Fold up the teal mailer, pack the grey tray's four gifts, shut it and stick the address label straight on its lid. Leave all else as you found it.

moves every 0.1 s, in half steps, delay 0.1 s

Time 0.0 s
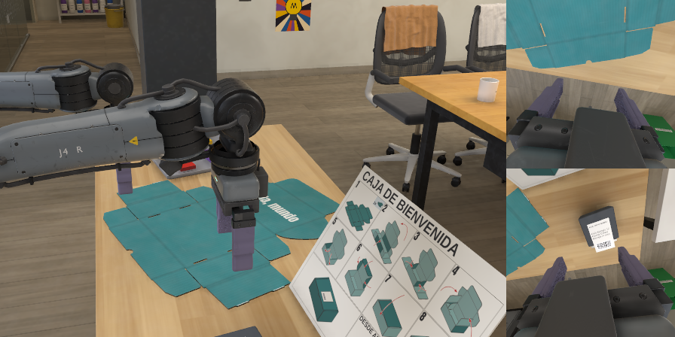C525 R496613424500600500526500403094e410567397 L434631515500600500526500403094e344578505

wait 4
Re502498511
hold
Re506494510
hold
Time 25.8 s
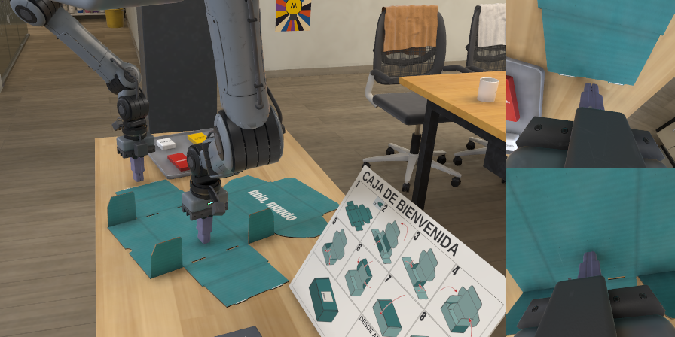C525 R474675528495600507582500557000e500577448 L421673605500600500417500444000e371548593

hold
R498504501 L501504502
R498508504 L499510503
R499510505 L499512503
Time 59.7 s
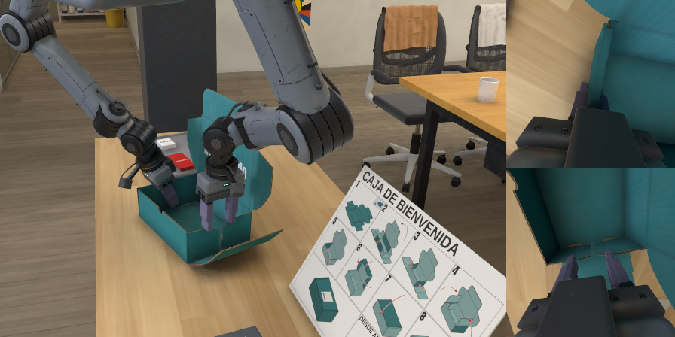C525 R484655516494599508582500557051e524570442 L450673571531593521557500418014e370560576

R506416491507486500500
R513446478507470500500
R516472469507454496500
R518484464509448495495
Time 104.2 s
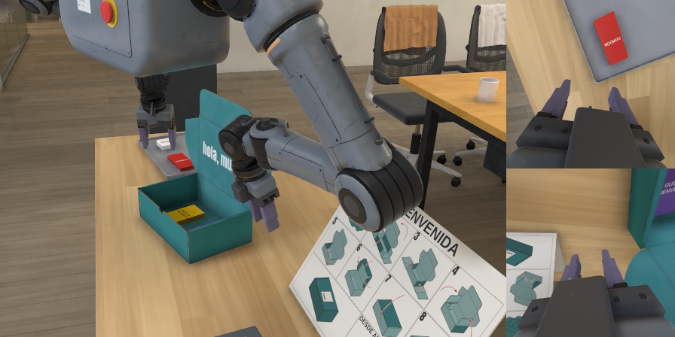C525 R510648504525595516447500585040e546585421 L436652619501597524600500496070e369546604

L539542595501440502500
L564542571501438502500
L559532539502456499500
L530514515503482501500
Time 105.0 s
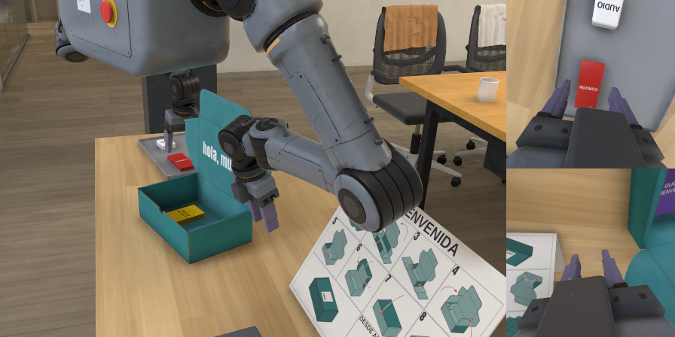C525 R510648504525596516447500585040e546585421 L447663642488597521587500549070e389573601

L494548501e504530472
L495552499e506532471
L499542498e506520482
L501522502e503506493
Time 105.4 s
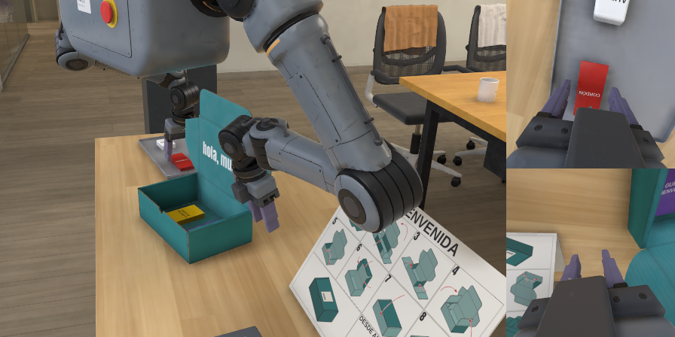C525 R510648503525596516447500585040e546585420 L446672642488597521587501549070e390578596

hold
hold
L499500498500500500477
hold
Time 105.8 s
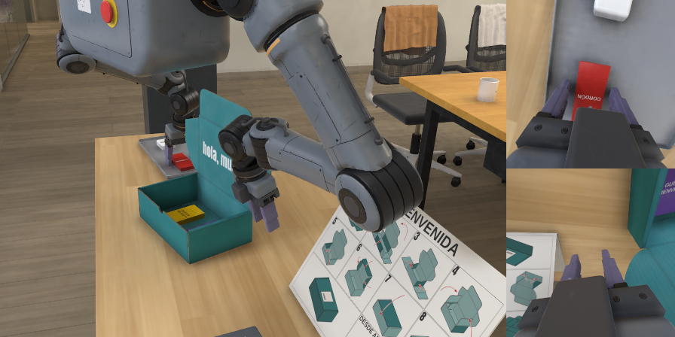C525 R511648504525596516447500585040e546585420 L446674642488597521587500549070e390579595

hold
hold
hold
hold
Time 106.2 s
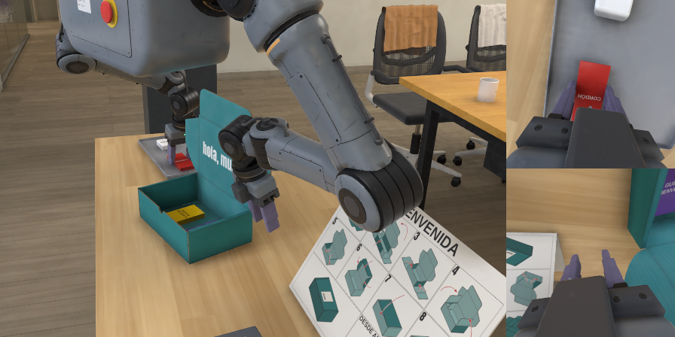C525 R511648504525596516447500585040e546585420 L446674642488597521587500549049e390579595

L500496500500500500496
L500480500
L501462502e494502494
L501452502e496508486
L499456498e498508489
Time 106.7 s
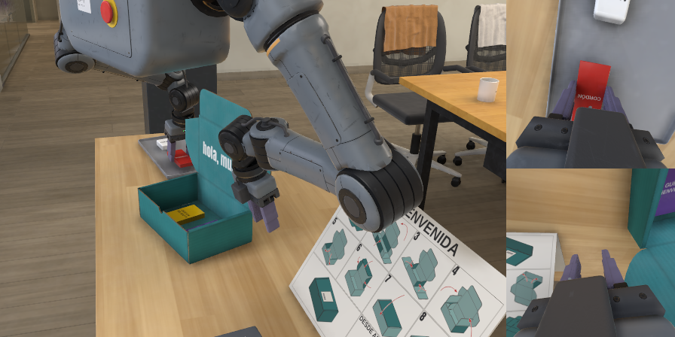C525 R510648504525596516447500585040e546585420 L446670642488597522587500549049e389578595

L498474501
hold
hold
hold
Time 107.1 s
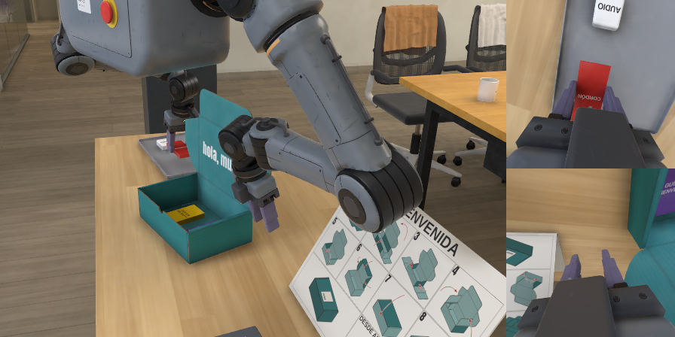C525 R510648504525596516447500585040e546585420 L446664642488597521587500549049e389579594

L481476458499514498500
L462452415499530498500
L455450396500540500500
L463454394498544501500
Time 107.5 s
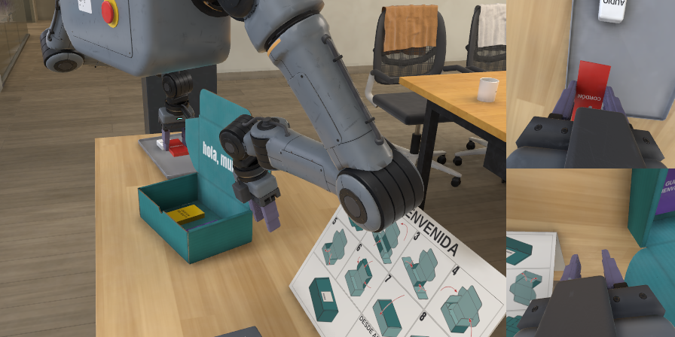C525 R511648504525595516447500585040e546585420 L442658633491597523592499539049e380575591

L477458390498546501500
L487464386500550500500e443438490
L503474381500554500500e458450493
L517482382500554500500e474470492
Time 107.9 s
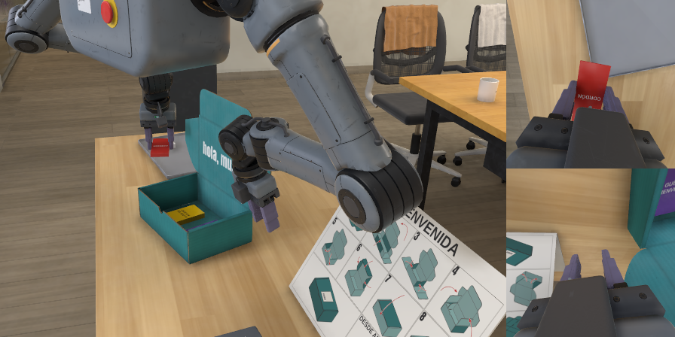C525 R511648504525596516447500585040e546585420 L437649609499597525600500504049e364562588

L534490383499552498500e492494486
L544496387497550499500e503514489
L548500403500542500500
L550502416500536500500
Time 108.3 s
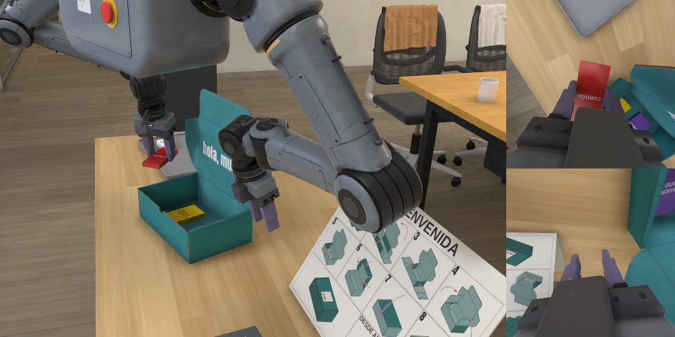C525 R510648503525596516447500585040e546585420 L443647583508597522594500465049e361561585

L551502422499532498500
L552504424499530498500
L551506429500528500500
L557506421500530500500
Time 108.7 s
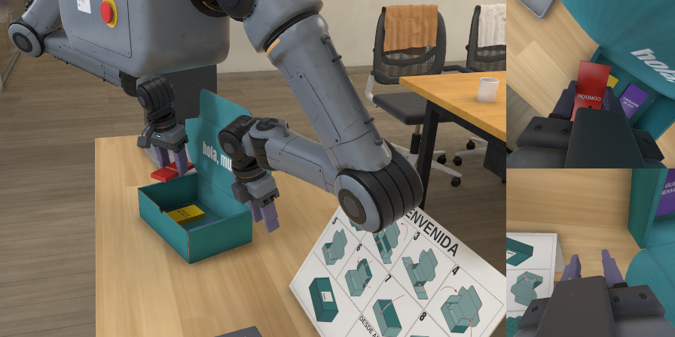C525 R510648504525595516447500585040e546585420 L455647565514597520582500442049e370567591

L567508406498532501500e583570494
L572508400498532501500e581580464
L574506399498532501500e581578448
L559500431499522498500e561554458
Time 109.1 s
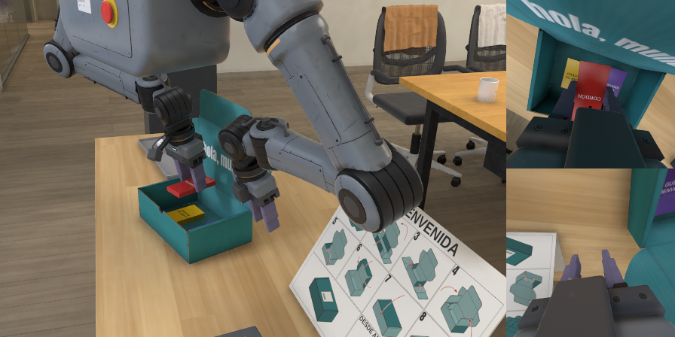C525 R511648504525595516447500585040e546585421 L469649545518597516566501425049e389582590

L523500469
L501500497500502500500
hold
hold
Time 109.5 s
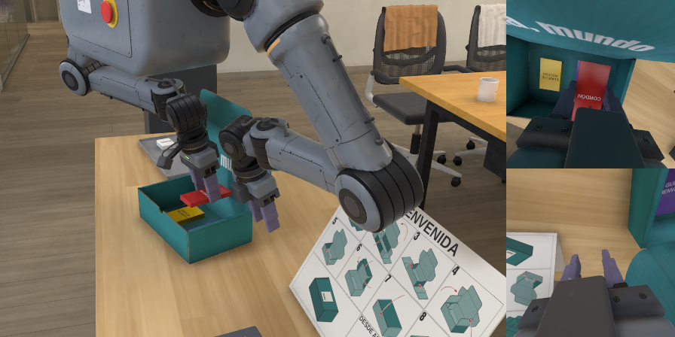C525 R510648504525596516447500585040e546585420 L477649536520597514558500418049e397589585

L502526499
L499568498
L501588502
L499586503
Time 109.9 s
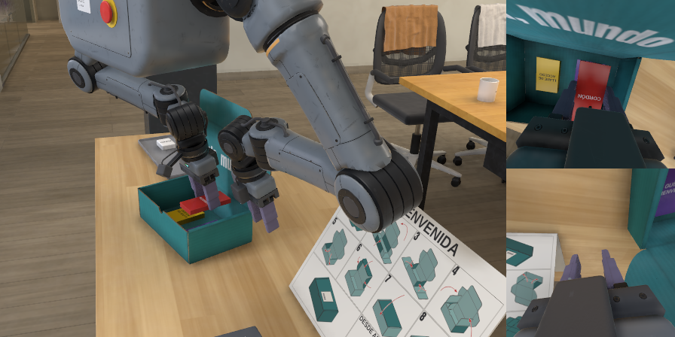C525 R510648503525596516447500585040e546585420 L477656536520597514558500418049e404588590

L496568498
L497546499
L498524501
hold
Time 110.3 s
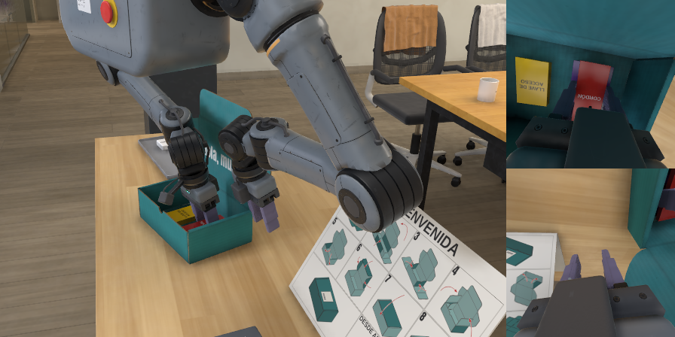C525 R510648503525596516447500585040e546585420 L477671536520597514558500418049e417586597

hold
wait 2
L500500500500500500512
hold
hold
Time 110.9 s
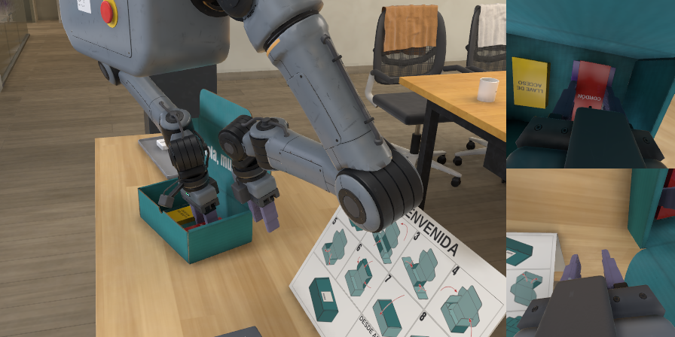C525 R511648504525596516447500585040e546585420 L477672537520597514558500418049e417586597

hold
hold
hold
L500490500
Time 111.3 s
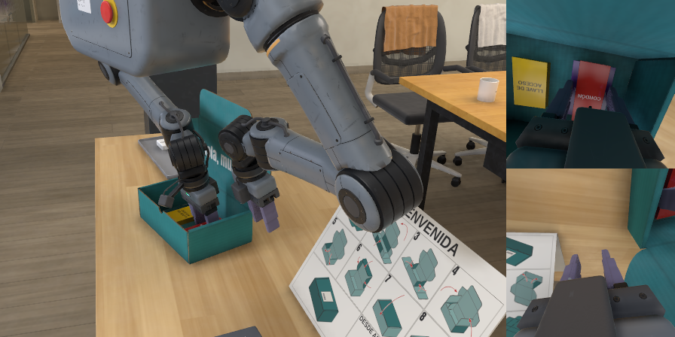C525 R511648504525596516447500585040e546585420 L477672537520597514558500418061e417586597

L501452497
L501416497
L500404500
L487410510500496500507
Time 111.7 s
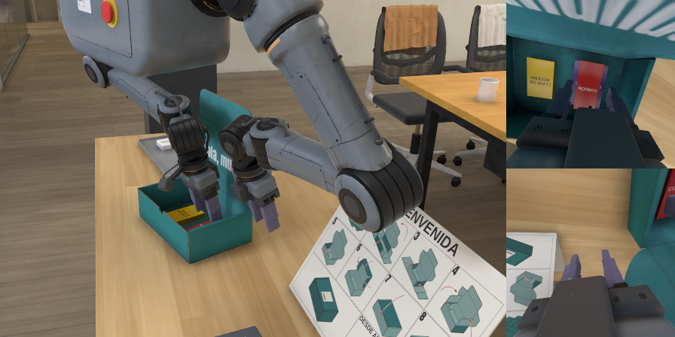C525 R511648504525596516447500585040e546585420 L477659536520597514558500418061e409587594

L448442541500482500500
L414476574503470501500
L407492597503464501500
L415496603500466500500
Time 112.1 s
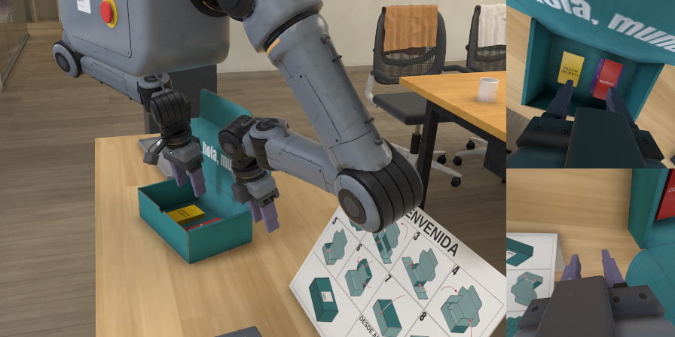C525 R510648504525596516447500585040e546585420 L464649547517597517570500428067e392580594

L421502602500468500500e452388564
L427504607500470500500e458388551
L437506616500470500500
L439508615500470500500
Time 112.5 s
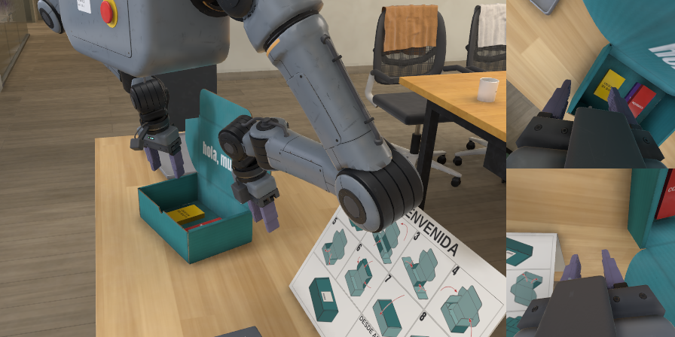C525 R511648504525595516447500585040e546585420 L447649571513597521585500448068e380555608

L444510616500472500500
L449510620500474500500
L454512621500474500500
L457512622500472500500
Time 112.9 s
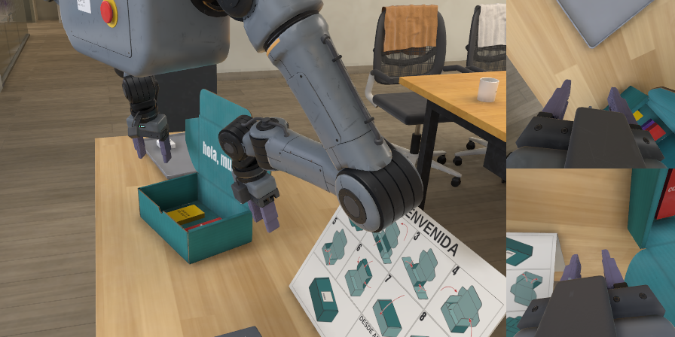C525 R511648504525596516447500585040e546585420 L435651597508597523595500467068e374536612

L462514622501472502500
L468514625501472502500
L473516624500470500500
L475516625500470500500
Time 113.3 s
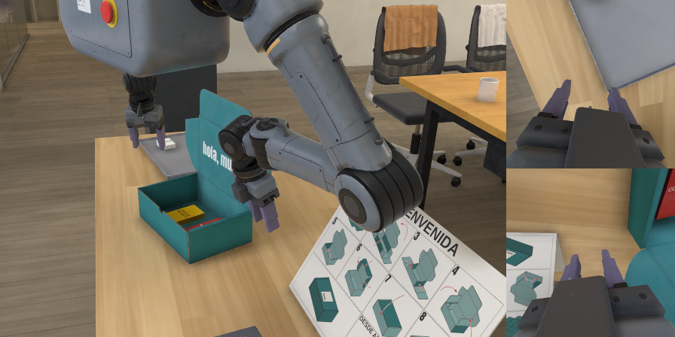C525 R511648503525596516447500585040e546585420 L426654625502597524599500489068e373529613

L481518626500470500500
L488518627500468500500
L497520626500464500500
L508520624501460502500e552564513
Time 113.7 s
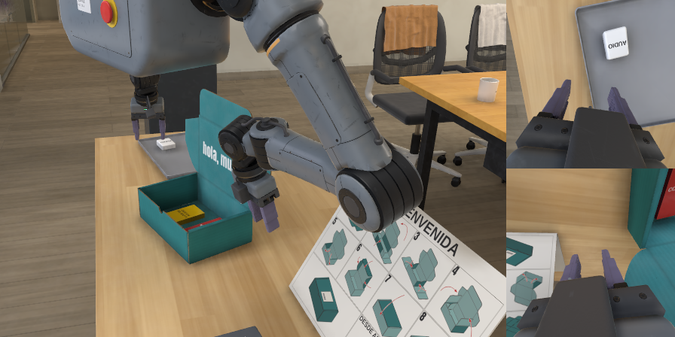C525 R510648504525595516447500585040e546585421 L423658653497597523599500514068e376535614

L526522615501454502500e579574518
L541520599503452501500
L531514554501470502500
L509506515501490502500
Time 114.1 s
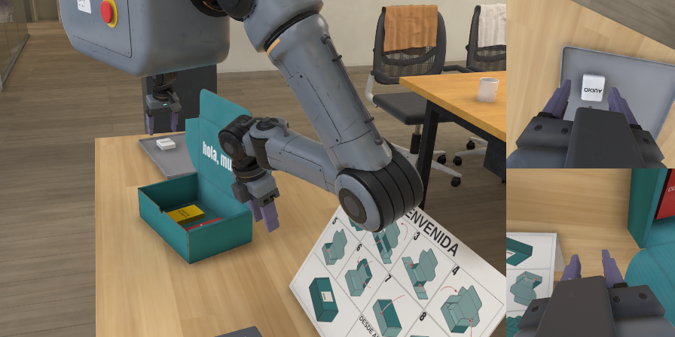C525 R511648504525595516447500585040e546585421 L429663676490597521589500546068e392551617

hold
hold
L502524496500498500500
L502550492500494500500
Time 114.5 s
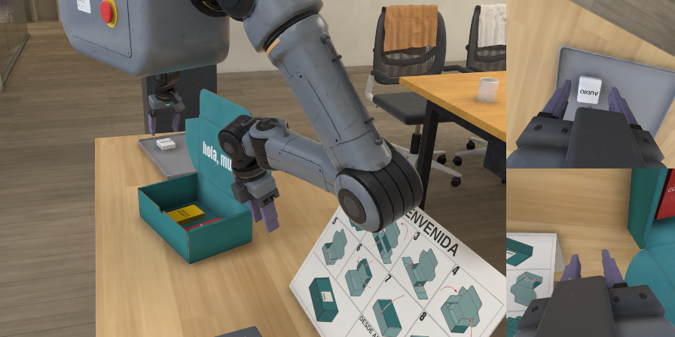C525 R510648504525596516447500585040e546585421 L429664677489597521588500548068e395553618

L500554493
L499542498
L499522503
hold
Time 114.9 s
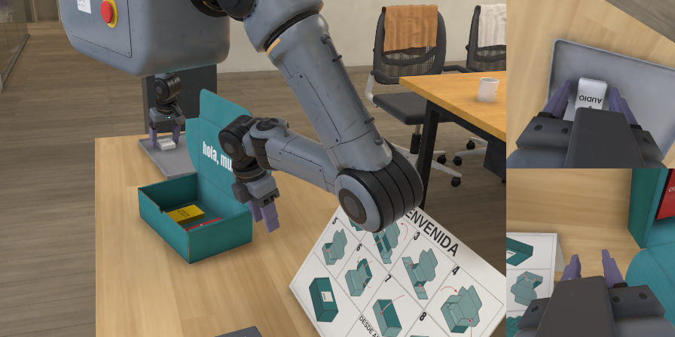C525 R511648503525596516447500585040e546585420 L429674676488597521587500550068e401559616

L500500500
L500500500500500500476
L500500500
hold
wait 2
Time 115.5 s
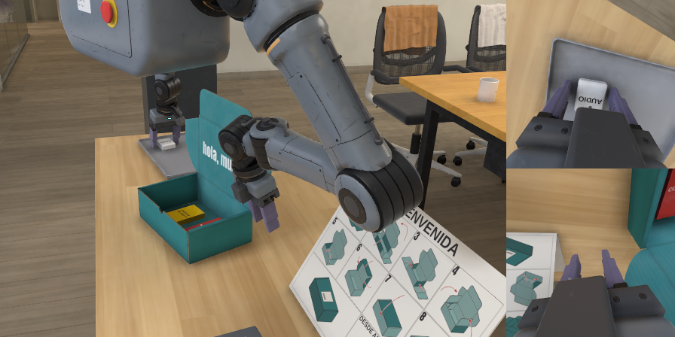C525 R511648504525596516447500585040e546585420 L429674676488597521587500550068e401560616

hold
hold
hold
L500496500500500500496
L500480500
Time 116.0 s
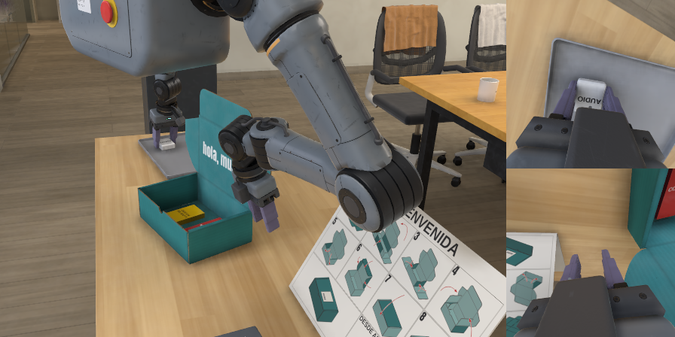C525 R511648504525596516447500585040e546585420 L429674676488597521587500550048e401560616

L500462500
L498452501
L498454501
L500474500
